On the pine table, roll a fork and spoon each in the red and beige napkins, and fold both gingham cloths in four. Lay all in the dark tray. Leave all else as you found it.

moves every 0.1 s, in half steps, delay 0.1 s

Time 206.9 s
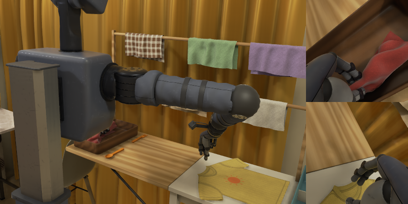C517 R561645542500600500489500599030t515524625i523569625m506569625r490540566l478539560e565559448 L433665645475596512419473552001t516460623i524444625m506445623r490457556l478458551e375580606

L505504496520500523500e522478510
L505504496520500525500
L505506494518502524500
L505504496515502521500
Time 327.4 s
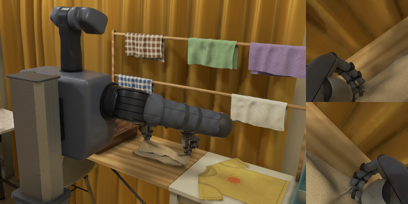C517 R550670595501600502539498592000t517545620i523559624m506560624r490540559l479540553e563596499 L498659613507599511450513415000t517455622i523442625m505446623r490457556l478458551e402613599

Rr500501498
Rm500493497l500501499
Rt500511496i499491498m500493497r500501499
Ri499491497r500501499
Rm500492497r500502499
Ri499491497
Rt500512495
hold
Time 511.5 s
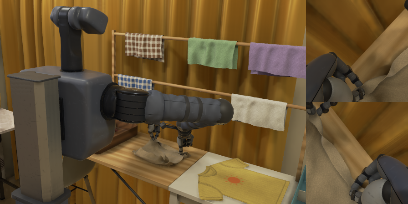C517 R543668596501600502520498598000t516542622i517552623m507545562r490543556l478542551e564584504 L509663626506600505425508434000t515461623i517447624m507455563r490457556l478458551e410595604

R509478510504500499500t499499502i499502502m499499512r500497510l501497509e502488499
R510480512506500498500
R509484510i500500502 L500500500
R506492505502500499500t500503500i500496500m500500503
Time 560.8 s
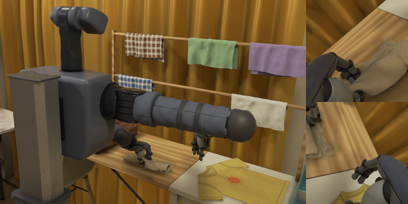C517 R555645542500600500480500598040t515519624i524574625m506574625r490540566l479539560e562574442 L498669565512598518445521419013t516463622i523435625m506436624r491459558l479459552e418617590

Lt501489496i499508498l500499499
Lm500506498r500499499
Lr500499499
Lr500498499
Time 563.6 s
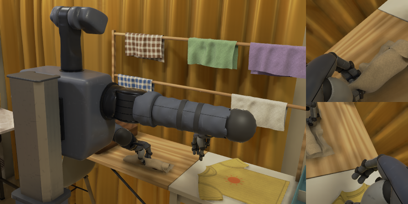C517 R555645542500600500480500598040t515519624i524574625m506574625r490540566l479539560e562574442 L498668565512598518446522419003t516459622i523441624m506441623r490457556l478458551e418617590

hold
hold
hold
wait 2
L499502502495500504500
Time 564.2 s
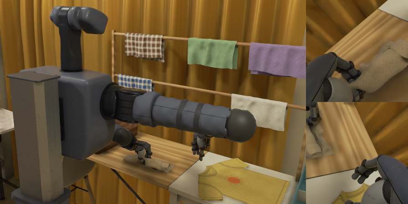C517 R555645541500600500480500598040t515519624i524574625m506574625r490540566l479539560e562574442 L498668565512598518446522419003t516459622i523441624m506441623r490457556l478458551e418617590

L499498504490500507500
L501496504485500511500
L504492505481500512500
L504492507479500515500
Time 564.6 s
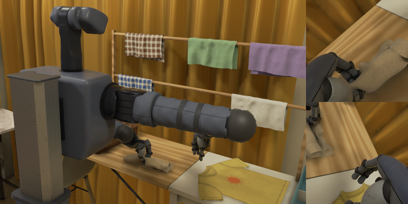C517 R555645542500600500480500598040t515519624i524574625m506574625r490540566l479539560e562574442 L498668565507599511445513418003t516459622i523441624m506441623r490457556l478458551e418616591

L502494508477500515500
L504494507476500516500t501492497m500503499e502486508
L505494509476500518500
L507496508474500518500
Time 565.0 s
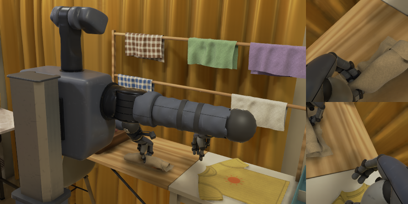C517 R555645542500600500480500598040t515519624i524574625m506574625r490540566l479539560e562574442 L498666566496600494444492417002t516458621i523442624m506442623r490457556l478458551e418614593

L507498508474500516500
L505498509474500516500
L505498509474500516500
L507500508476500516500
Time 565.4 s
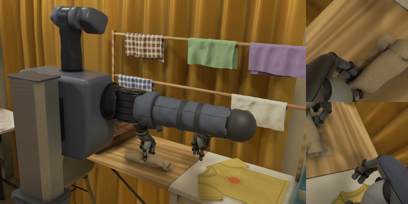C517 R555645542500600500480500598040t515519624i524574625m506574625r490540566l479539560e562574442 L499666567482595474447469421001t516458622i523442624m506442623r490457556l478458551e419613593

L507500508476500518500
L505500511476500518500
L505500511476500516500
L505502511474500516500t501492497e525490492
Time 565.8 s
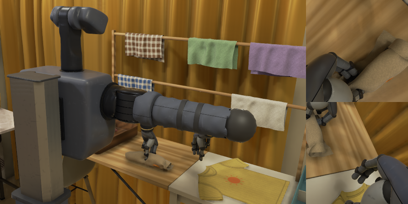C517 R555645542500600500480500598040t515519624i524574625m506574625r490540566l479539560e562574442 L500665569470585456453447429001t516458621i523442624m506442623r490457556l478458551e423612591

L507502510474500518500e531480493
L507500510474500518500e535474491
L507500510474500516500i499505499e536472489
L505502509479498513500e533478490
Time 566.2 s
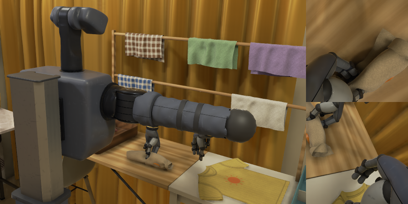C517 R555645542500600500480500598040t515519624i524574625m506574625r490540566l479539560e562575442 L501665570460569440461428442001t516458621i523442624m506442623r490457556l478458551e430608589

L504500505488498508500e522488491
L501500502495500504500t501492497m500503499
hold
hold
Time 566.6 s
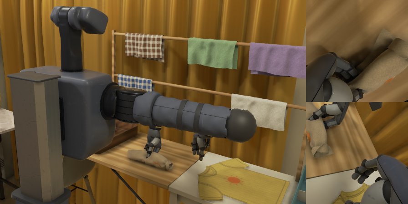C517 R555645542500600500480500598040t515519624i524574625m506574625r490540566l479539560e562574442 L502665571455559433467419451001t516458621i523442624m506442623r490457556l478458551e435605587

Lt501491497
hold
hold
Li500506498m500504499
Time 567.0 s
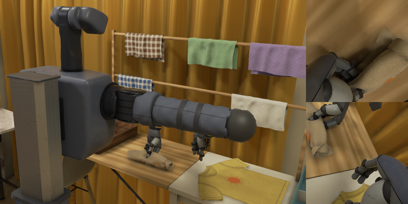C517 R555645542500600500480500598040t515519624i524574625m506574625r490540566l479539560e562574442 L502665571455559433467419451001t516458622i523442624m506442623r490457556l478458551e435605587

hold
hold
Lt500494498i499504499m500503499
Lt500496499m500502500
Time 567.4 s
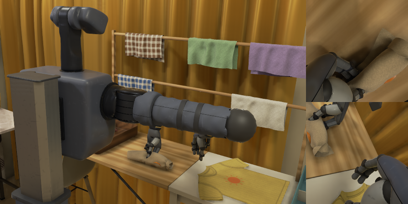C517 R555645542500600500480500598040t515519624i524574625m506574625r490540566l479539560e562574442 L502665571455559433467420451001t516458622i524442624m506442624r490457556l478458551e435605587

hold
Lt500495498
Lt500494498m499503499
Lt500493498
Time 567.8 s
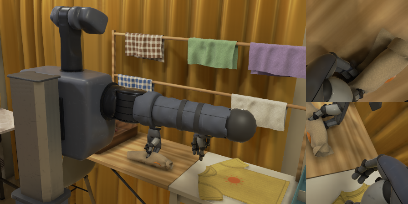C517 R555645542500600500480500598040t515519624i524574625m506574625r490540566l479539560e562574442 L502665571455559433467420451001t516458622i523442624m506442624r490457556l478458551e435605587

Li500505499
hold
Lt501492497m500504498
Lt501491497i499506498
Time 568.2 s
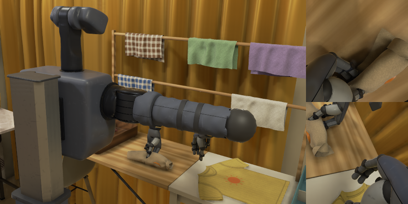C517 R555645542500600500480500598040t515519624i524574625m506574625r490540566l479539560e562574442 L502665571455559433467420451001t516458623i524442625m506442624r490457556l478458551e435605587

Lm500505498
hold
Lt501490496
Li498507498
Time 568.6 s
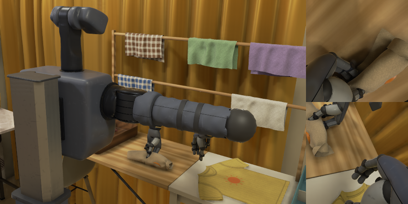C517 R555645542500600500480500598040t515519624i524574625m506574625r490540566l479539560e562574442 L502665571455559433467420451001t516458623i524442625m506443624r490457556l478458551e435605587

Lt501489496
hold
Lm500506498
Lt501488495
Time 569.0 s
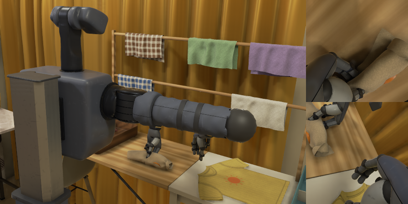C517 R555645542500600500480500598040t515519624i524574625m506574625r490540566l479539560e562574442 L502665571455559433467420451001t515458623i523442625m506443624r490457556l478458551e435605587

Li499508497
hold
hold
hold
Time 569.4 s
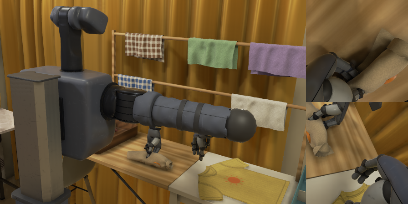C517 R555645542500600500480500598040t515519624i524574625m506574625r490540566l479539560e562574442 L502665571455559433467420451000t515458623i523443625m506443625r490457556l478458551e435605587

hold
Lt500502501i500501500m500500501r500503510l501503509
Lt500496499i499503499m500503499r500503508l501502507
Lt501489496i499506498m500506497r500501504l501501503
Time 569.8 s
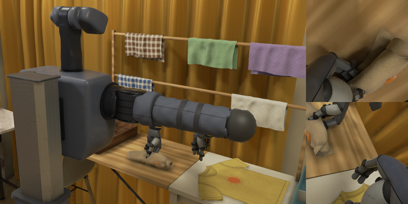C517 R555645542500600500480500598040t515519624i524574625m506574625r490540566l479539560e562574442 L502665571455559433467420451002t515459623i524443625m506443625r490459560l479460555e435605587

Lt502486494i499508497m499508496r500500497l500500498
Lm499507497r500500497l501500498
Lt501487495r500500497l500500498
Lr500499497l501499498
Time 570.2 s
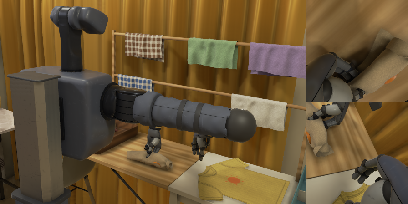C517 R555645542500600500480500598040t515519624i524574625m506574625r490540566l479539560e562574442 L502665571455559433467420451000t515459623i524443625m506444624r490460561l479461555e435605587

hold
Lr500499497l500499498
hold
Ll500499498
Lr499499499l500499499
hold
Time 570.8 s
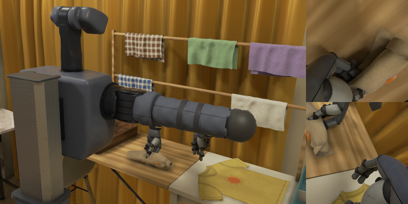C517 R555645542500600500480500598040t515519624i524574625m506574625r490540566l479539560e562574442 L502665571455559433467420451000t515459623i524443625m506444625r490458556l479459551e435605587

Lr500499499
hold
hold
hold
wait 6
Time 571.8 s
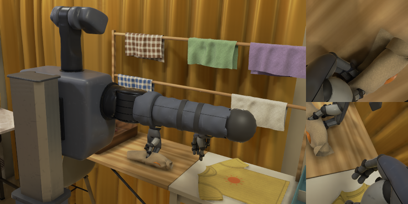C517 R555645542500600500480500598040t515519624i524574625m506574625r490540566l479539560e562574442 L502665571455559433467420451000t515459623i524443625m506444625r490457556l478458551e435605587

hold
hold
hold
hold
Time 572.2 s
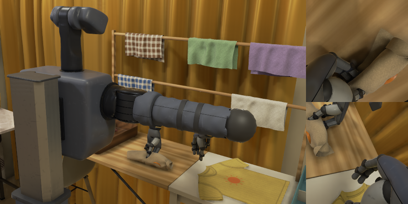C517 R555645542500600500480500598040t515519624i524574625m506574625r490540566l479539560e562574442 L502665571455559433467420451000t515459623i524443625m506444625r490457556l478458551e435605587

hold
hold
hold
hold
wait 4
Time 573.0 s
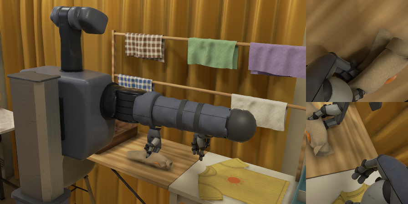C517 R555645542500600500480500598040t515519624i524574625m506574625r490540566l479539560e562574442 L502665571455559433467420451000t515459623i524443625m506444625r490457556l478458551e435605587

hold
hold
hold
hold
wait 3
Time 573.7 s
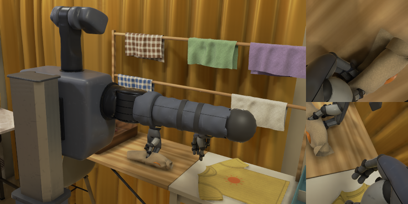C517 R555645542500600500480500598040t515519624i524574625m506574625r490540566l479539560e562574442 L502665571455559433467420451000t515459623i524443625m506444625r490457556l478458551e435605587

hold
hold
hold
hold
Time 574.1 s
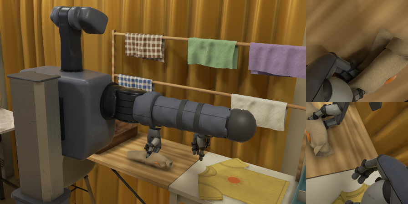C517 R555645542500600500480500598040t515519624i524574625m506574625r490540566l479539560e562574442 L502665571455559433467420451000t515459623i524443625m506444625r490457556l478458551e435605587

hold
hold
hold
hold
hold
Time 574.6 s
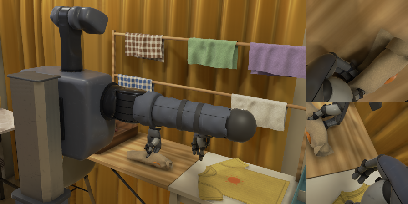C517 R555645542500600500480500598040t515519624i524574625m506574625r490540566l479539560e562574442 L502665571455559433467420451000t515459623i524443625m506444625r490457556l478458551e435605587

hold
hold
L501500502504500499500i498507498
L501498502509500495500t501493497i499503498m500503498r500501502l500501501
L501498502514500490500t500504500i500497500m500496500r500502506l501503503
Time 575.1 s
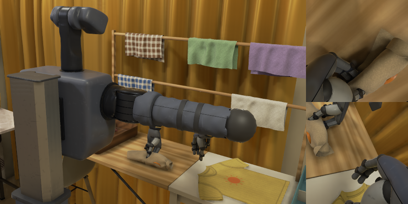C517 R555645542500600500480500598040t515519624i524574625m506574625r490540566l479539560e562574442 L502665571456561434466421449000t515459623i524443625m506444625r490457556l478458551e434605587

L501500504517500487500t500512501i500492500m501491500l501502507
L502500506521500485500t500514502i500492501m500491501
L501500504523500485500t500509502i500495501m500495501r500500502l500500504
L501500502523500485500t500508501i500493501m500493501r500500502e482490518
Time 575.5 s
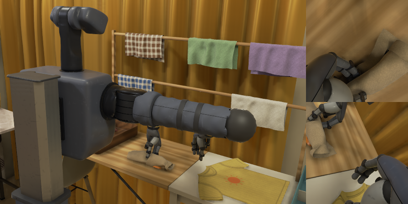C517 R555645542500600500480500598040t515519624i524574625m506574625r490540566l479539560e562574442 L503665573463574444459433439020t515470624i524436625m506435625r490459562l479461558e430605591

L501500504523500485500i500495500m500495500l500500502
L503500503523500485500r500500502
L503502503523500485500r500500502
L504502505521500487500r500500502
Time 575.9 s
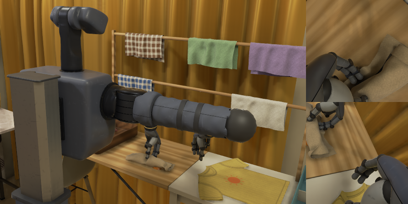C517 R555645542500600500480500598040t515519624i524574625m506574625r490540566l479539560e562574442 L503666574472587458452450428030t515475625i524431625m506430625r490459564l479461560e426603594

L502502506517500488500t500502500i500499500m500499500
L504500507514500490500
L505500509512500492500
L507500510510500493500
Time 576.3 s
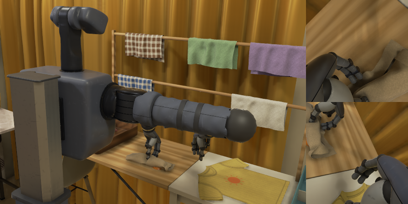C517 R555645542500600500480500598040t515519624i524574625m506574625r490540566l479539560e562574442 L505666576480593470448464423033t515477625i524430625m506429625r490459566l479461560e424603595

L508502512508500493500
L508502512507500496500
L508500514507500496500i500499500m500499500
L512496517505500496500
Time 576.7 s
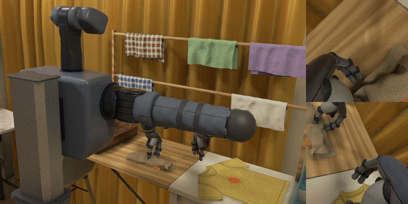C517 R555645542500600500480500598040t515519624i524574625m506574625r490540566l479539560e562574442 L507667579484596476447471421034t515478625i524429625m506429625r490459566l479461560e424603595

L512496519503500497500
L512492517503500497500
L508488512505500496500t500503500i500497500m500497500
L502482508507502496500
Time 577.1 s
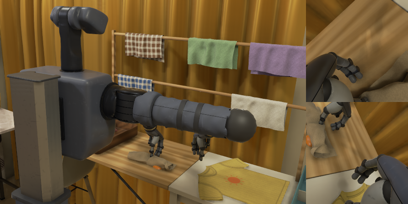C517 R555645542500600500480500598040t515519624i524574625m506574625r490540566l479539560e562574442 L509665583486597479446475420035t515478625i524429625m506428625r490459566l479461560e424602595

L495478504509506495500
L490472503512512492500e482480518
L487468504512516490500e475476522
L483468505510518491500
